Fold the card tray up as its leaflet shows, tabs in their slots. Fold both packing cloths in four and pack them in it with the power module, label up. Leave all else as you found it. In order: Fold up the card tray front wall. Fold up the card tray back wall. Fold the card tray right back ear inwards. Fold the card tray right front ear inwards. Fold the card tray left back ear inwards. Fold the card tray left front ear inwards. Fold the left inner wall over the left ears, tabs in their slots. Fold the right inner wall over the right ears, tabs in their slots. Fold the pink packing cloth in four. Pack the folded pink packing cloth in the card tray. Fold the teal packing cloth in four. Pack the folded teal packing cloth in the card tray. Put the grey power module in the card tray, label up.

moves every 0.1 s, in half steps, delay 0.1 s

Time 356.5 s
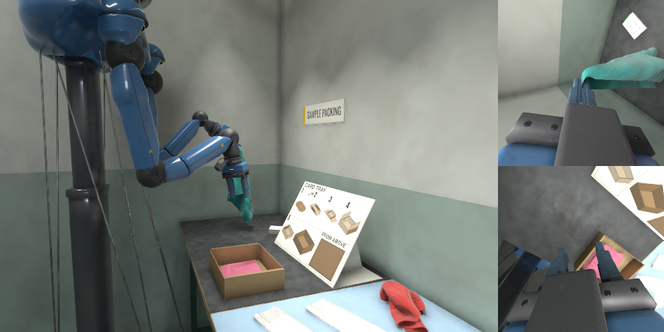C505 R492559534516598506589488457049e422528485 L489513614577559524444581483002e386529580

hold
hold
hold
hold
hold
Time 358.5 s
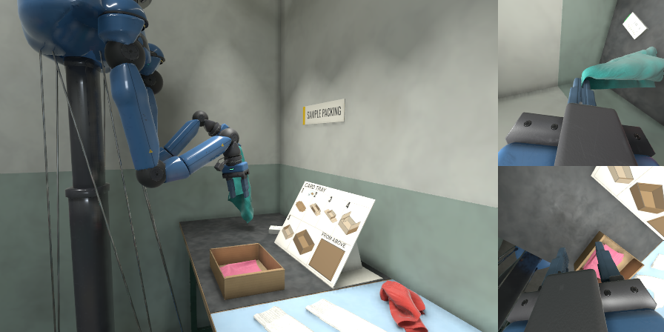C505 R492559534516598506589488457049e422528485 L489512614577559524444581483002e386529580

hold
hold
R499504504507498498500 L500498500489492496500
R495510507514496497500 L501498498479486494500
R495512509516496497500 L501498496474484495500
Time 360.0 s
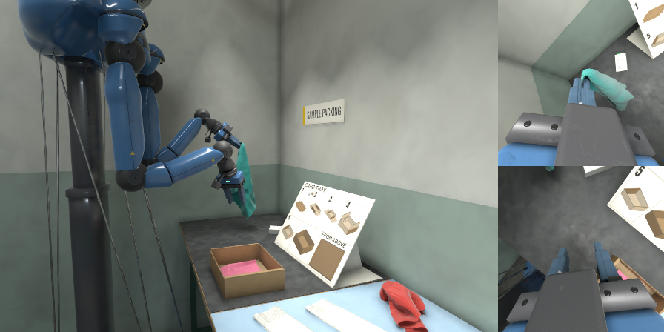C505 R489565540521588543593496464046e409530476 L491511612577562519473557422002e391530582

R495510509517496496500 L501498498474484495500
R495508509517496496500 L503498497475482493500
R495508509517494496500 L503498497475482493500
R495508509517494496500 L501498496474482495500
R495508507516496497497 L501498498474482497500
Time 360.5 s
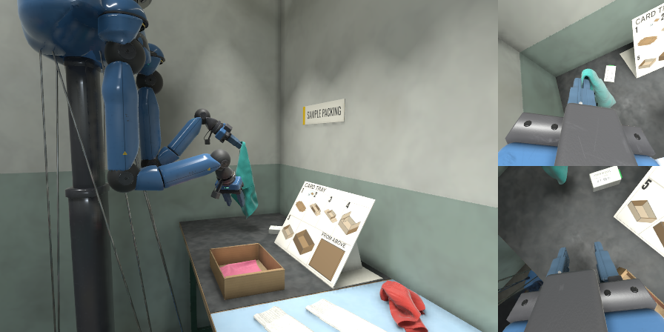C505 R487568542521580556595497467046e405530473 L491511612577561516489539409002e391530582

R495508507516496497497 L501498498474484497500
R495508509514496497500 L501500498474484497500
R495508509515494495500 L501500498474484497500
R495508509517494496500 L499500497474482497500
R493508506516496497500 L500500496474482497500
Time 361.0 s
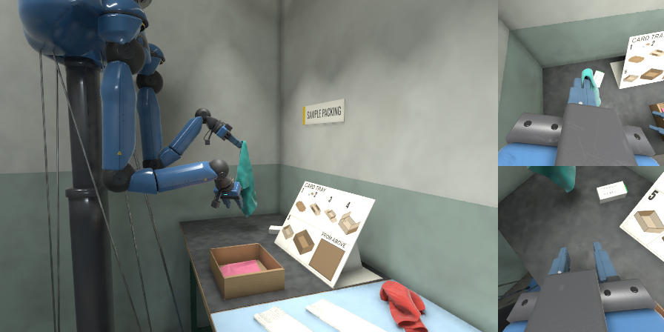C505 R486570545521570568596499472043e401529472 L491511611577562513505514401002e393530582

R495506507516496497500 L500500496474484495500
R495508509517496496500 L501500498474484495500
R495508509517496496500 L501500498474482497500
R493508506516494497500 L501498496475482497500
R493508506516494497497 L501498496475484497500
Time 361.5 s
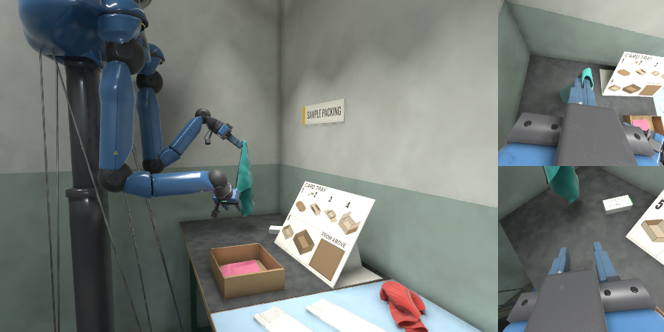C505 R484572547520558579597500476043e399529472 L492511610577562510522489403003e393530582

R495508507517496496500 L501500498474484497500
R495506507517496496500 L501500498474484497500
R493506508516496497500 L501498496474482495500
R493506506514496497500 L501498498474482495500
R497504503 L499500497474484497500
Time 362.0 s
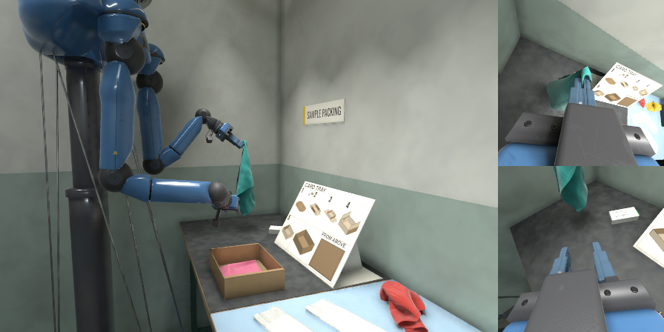C505 R483575549518545588598500480040e399529472 L492511610578562508536464414003e393530582

L499500497473484498500
L499500497473484498500
R500500500502500501500 L499500497473484498500
L500500496473484498500
L500500496475484499500
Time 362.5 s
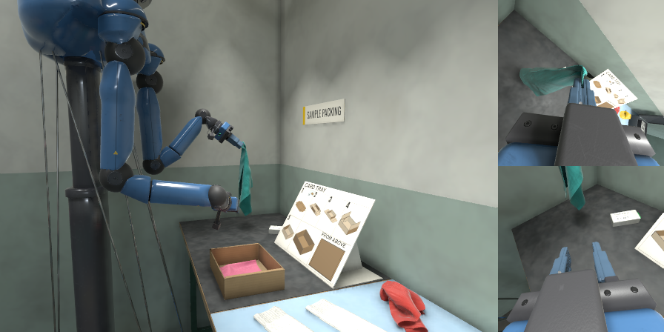C505 R483575549518542589598500481040e399529472 L492511609579562503549442435003e393530582

L499500497475484499500
L499498497473484498500
L499498497473484498500
L499500497473484498500
L500500496473484498500
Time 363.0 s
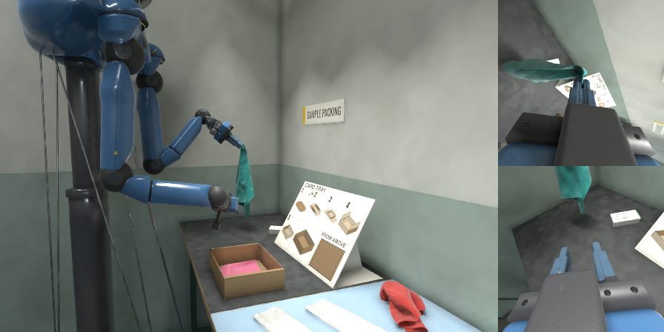C505 R483575549518542589598500481040e399529472 L492511608579561500556429457003e393530583

L500500496475484499500
L499498497475484499500
L499498497474484497500
L500500496474484497500
L499500497475486499500
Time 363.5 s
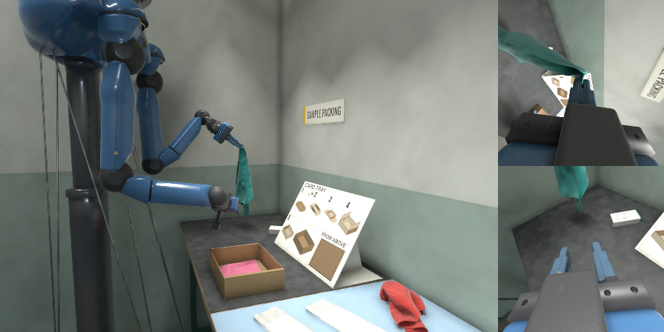C505 R483575549518542589598500481040e399529472 L491511607580559497559420489003e391530582

L499498497485492499500
hold
hold
L500500500500500500500
hold
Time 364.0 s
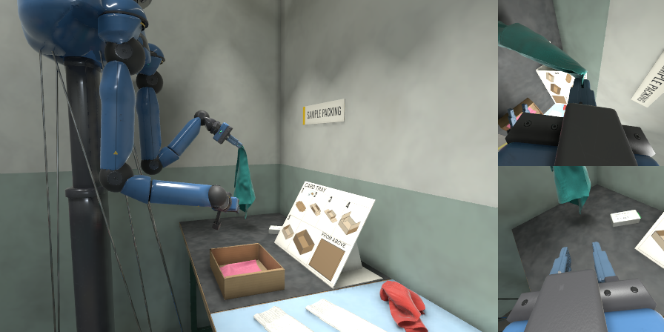C505 R483575549518542589598500481040e399529472 L491511607581559496559419496003e391530582

hold
hold
hold
hold
L500498500
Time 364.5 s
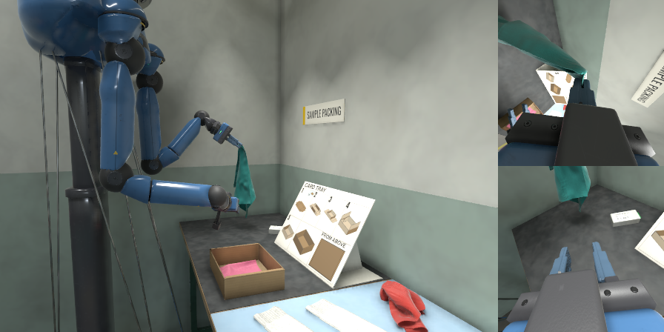C505 R483575549518542589598500481040e399529472 L491511607581559496559419496003e391530582

hold
hold
hold
hold
hold
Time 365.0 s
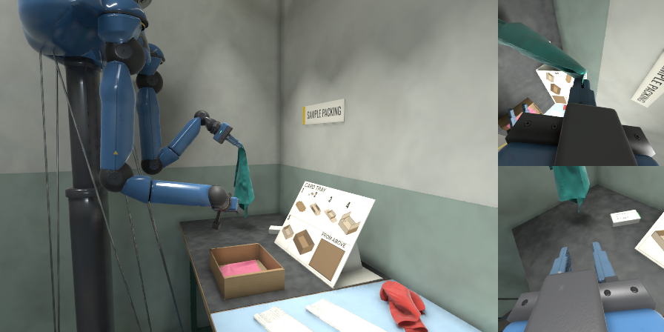C505 R483575549518542589598500481040e399529472 L491511607581559496559419496003e391530582

hold
hold
hold
hold
hold
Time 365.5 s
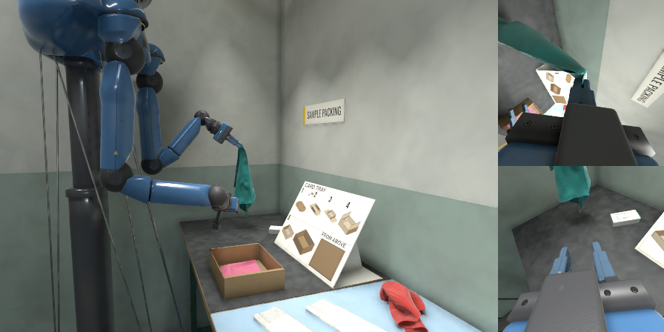C505 R483575549518542589598500481040e399529472 L491511607581559496559419496003e391530582

hold
hold
hold
hold
hold
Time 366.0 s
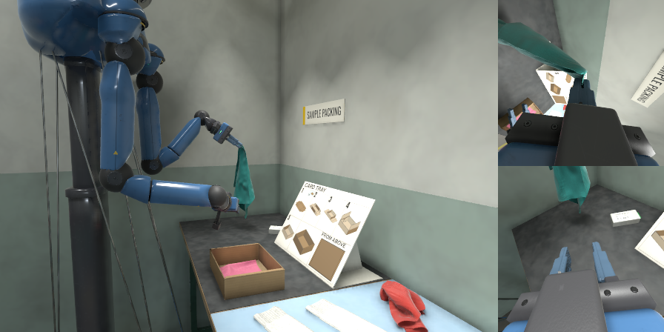C505 R483575549518542589598500481040e399529472 L491511607581559496559419496003e391530582

hold
hold
hold
hold
hold
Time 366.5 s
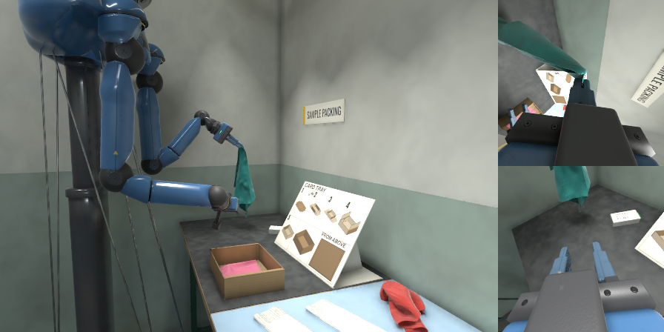C505 R483575549518542589598500481040e399529472 L491511607581559496559419496003e391530582

hold
hold
hold
hold
hold
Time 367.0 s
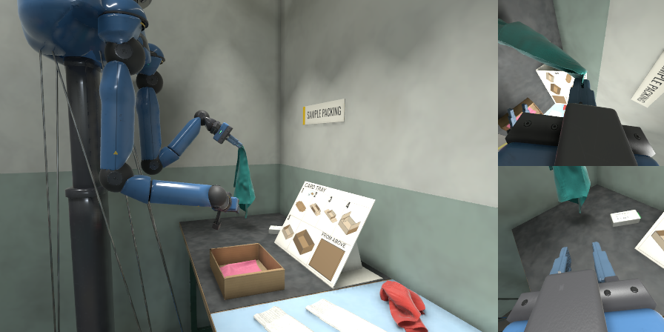C505 R483575549518542589598500481040e399529472 L491511607581559496559419496003e391530582

hold
hold
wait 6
R510498514500492500500 L500500500498504499500
R519496529502482501500 L499500497499510497500
R523496534502480501500 L501500498499512497500
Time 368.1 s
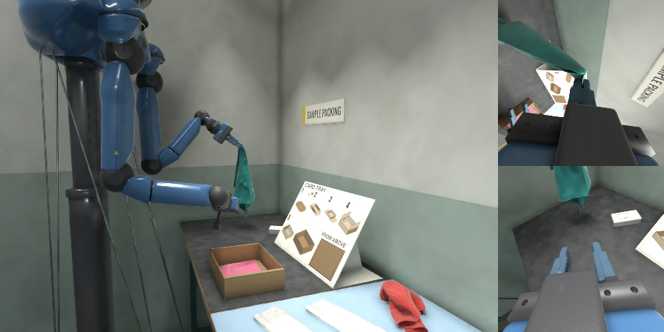C505 R484575551514542590599500485040e405530474 L491511606581558493558419495003e391530582

R524498533503480499500 L501500498499510497500
R522498532503480499500 L501500496499510497500
R522498532502482501500 L500500496501512498500
R520496531504482501500 L497498497501512498500
R520496531504480501497 L497498497499512497500
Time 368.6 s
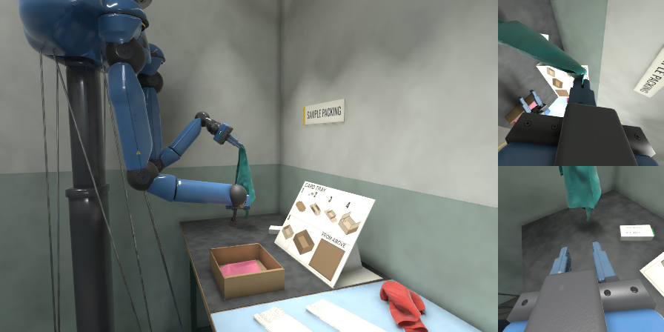C505 R490574560498540592600500502040e419529479 L492511606581557485556418490003e392530582

R522498532502480501500 L499500497499512497500
R524498533502482501500 L501500498499510497500
R523498530503482499500 L501500498499510497500
R523498530503480499500 L500500496501512498500
R523498530502480501500 L500498496501512498500
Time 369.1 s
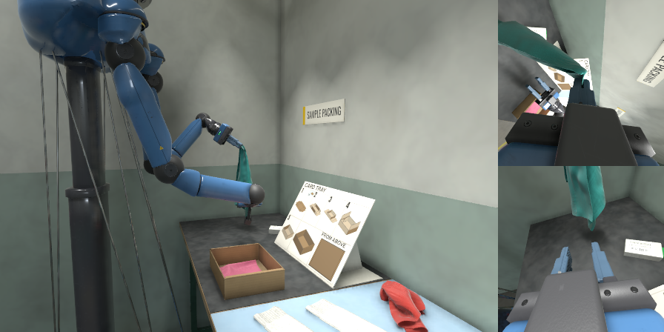C505 R497574569479536591598500522037e442522489 L491511605580555475552416484003e394530584

R523496530502482501500 L499498497499510497500
R520498527500484500500 L499500497498510499500
R517500523500486500500 L499500497499510497500
R512498519500488500500 L498500499501506498500
R505498508500494500500 L498498499500504500500
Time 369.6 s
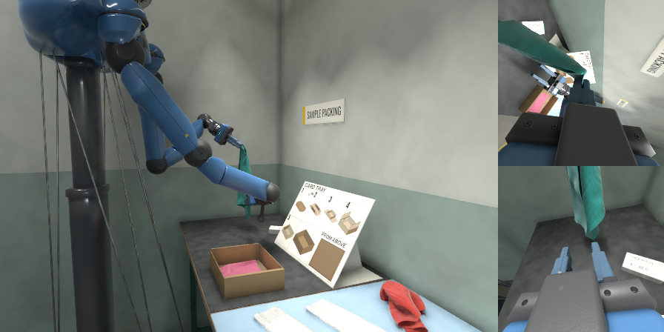C505 R502573576466534587593500536037e460511498 L491511604578553468549415480003e395530585

R500500500
R499500497500500500500
hold
R500500500
L500500500
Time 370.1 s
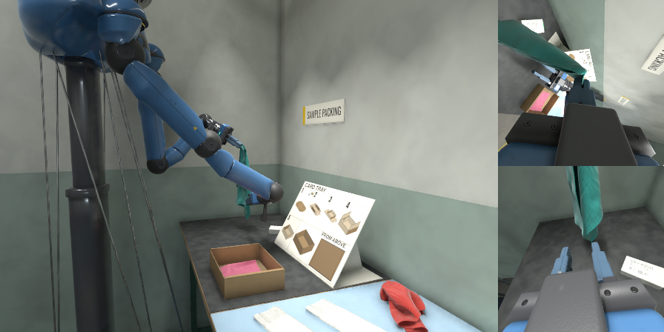C505 R503573577463534587592500539037e466505500 L491511604578553466549415479003e396529585

hold
hold
hold
hold
hold
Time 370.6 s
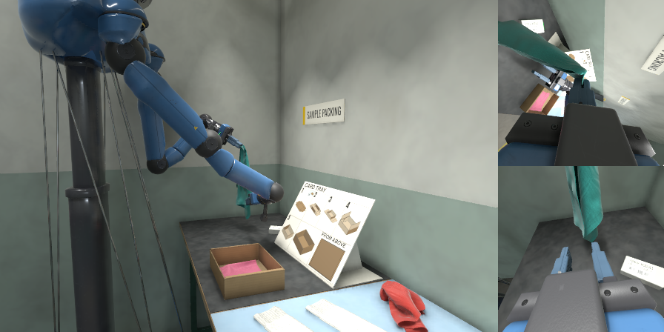C505 R503573578463534587592500539037e466505501 L491511604578553466549415479003e396529585

hold
hold
hold
hold
hold
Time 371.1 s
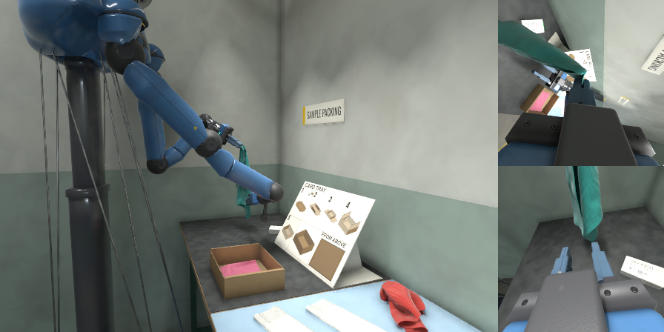C505 R503573577463534587592500539037e466505500 L491511604578553466549415479003e396529585

hold
hold
R494502515496508499497
R489504530494518498500
R484502532494522498500
R486500533496522499500
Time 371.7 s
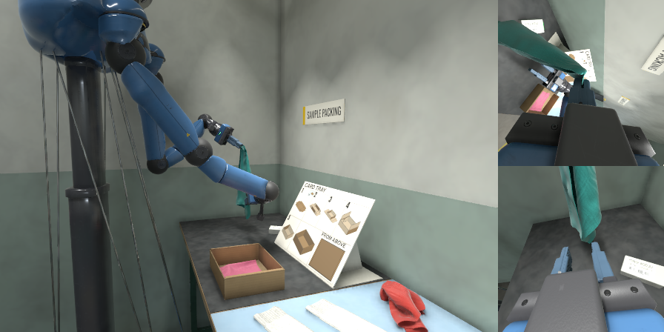C505 R501574583473538589596500529034e454515498 L491511604578553466549415479003e396529585

R486502533496522499500
R487504534496520499500
R491506529498512499500
R495508524
R497510520
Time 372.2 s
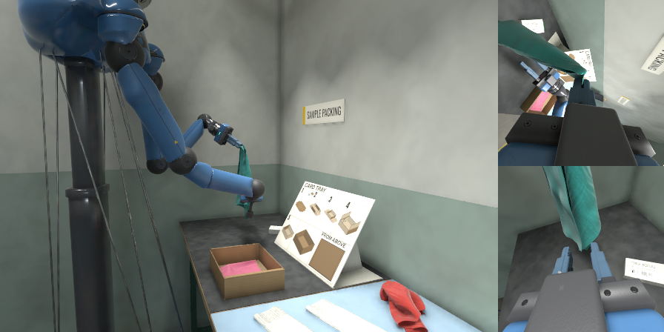C505 R498575591486540590599500516034e445519498 L491511604578553466549415479003e396529585

R497508520
R496508522
R494510521
R496508522
R497508518
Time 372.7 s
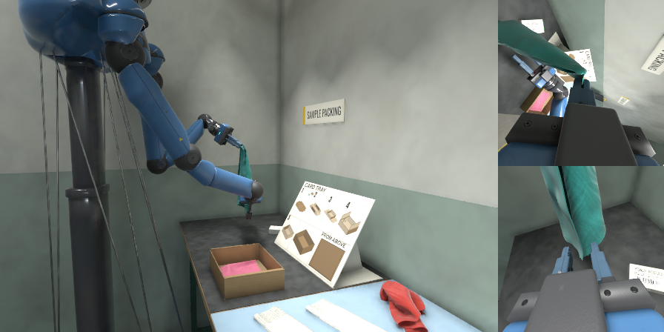C505 R497578597486540590599500516034e448516503 L491511604578553466549415479003e396529585

R498506510
R499502504
hold
hold
hold
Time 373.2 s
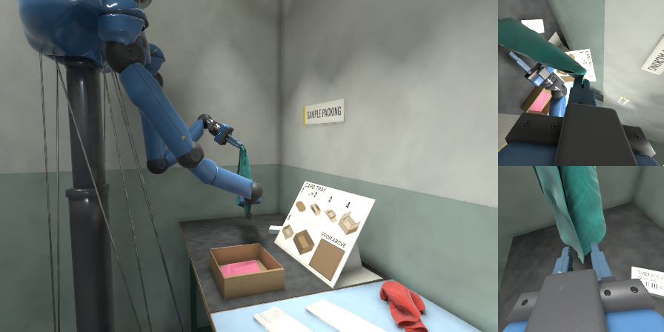C505 R497578598486540590599500516034e449515505 L491511604578553466549415479003e396529585

hold
hold
hold
hold
hold
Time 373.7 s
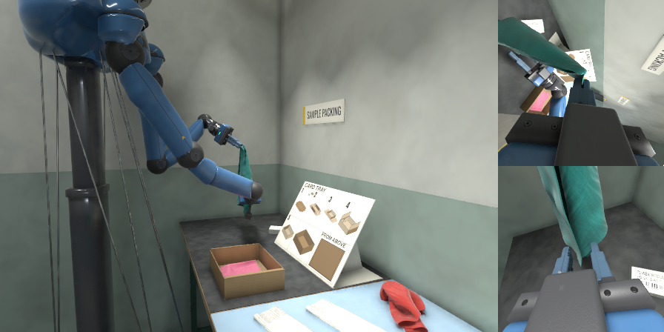C505 R497578598486540590599500516034e449515505 L491511604578553466549415479003e396529585

hold
hold
hold
R499500502500500500495
hold
hold
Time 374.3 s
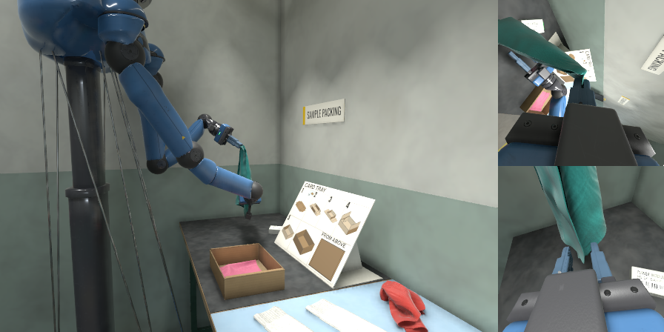C505 R497579599486540590599500516034e449515505 L491511604578553466549415479003e396529585

hold
R500498500500500500495
hold
hold
R498500499500500500495
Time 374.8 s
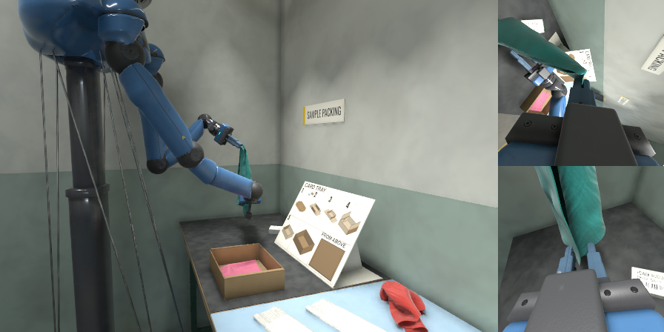C505 R497578599486540590599500516024e449515505 L491511604578553466549415479003e396529585

hold
R500500500500500500497
R500500500500500500495
R500498500500500500495
R498500499500500500496
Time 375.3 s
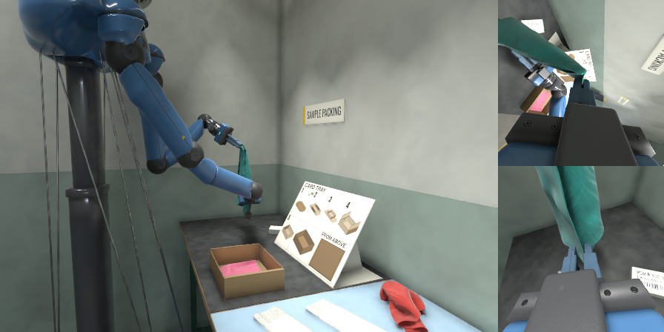C505 R497579599486540590599500516014e449515505 L491511604578553466549415479003e396529585

R498500499500500500497
hold
R500498500500500500503
R500500500500500500497
R500500500
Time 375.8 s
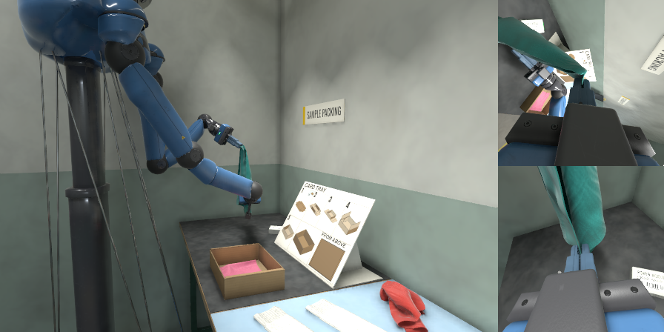C505 R497579599486540590599500516006e449515505 L491511604578553466549415479003e396529585

hold
R500498500500500500497
hold
hold
hold
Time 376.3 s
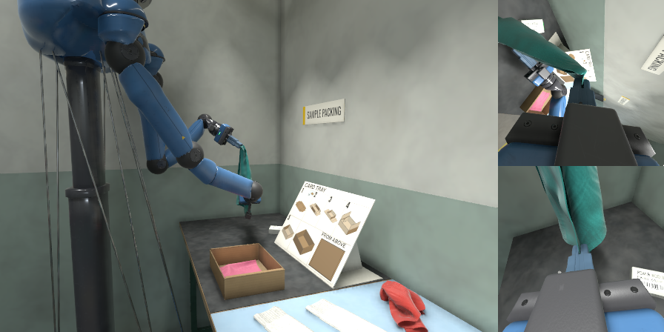C505 R497578599486540590599500516002e449515505 L491511604578553466549415479003e396529585

R500500500500500500497
hold
hold
R498500499500500500504
hold
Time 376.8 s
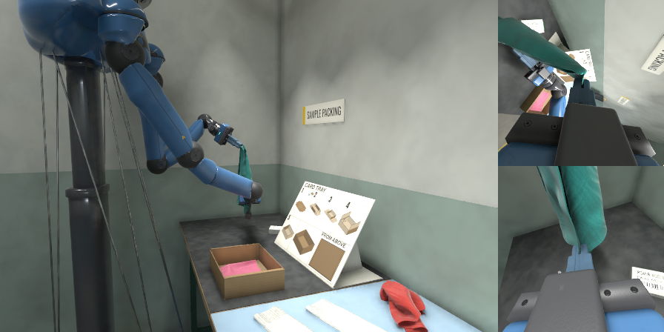C505 R497579599486540590599500516002e449515505 L491511604578553466549415479003e396529585

hold
R500498500
hold
R501500498 L501500498 B500500501
R504500495500502500500 L504500495 B500500503
R505498491 L505500491500502500500 B500500504
